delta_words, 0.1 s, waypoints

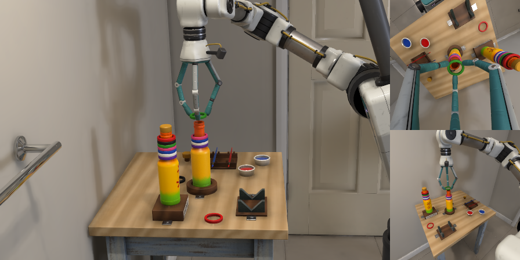R -8 408 1443, 1 100 0, -91 1 -42, 40, tips 0 -24 199, 24 14 199, -24 14 199. Camera 636, -1 30 95, 100 5 0

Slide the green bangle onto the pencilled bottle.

R left 1 down 3 tipaway 0 close 14t500511497i484490495m515491495
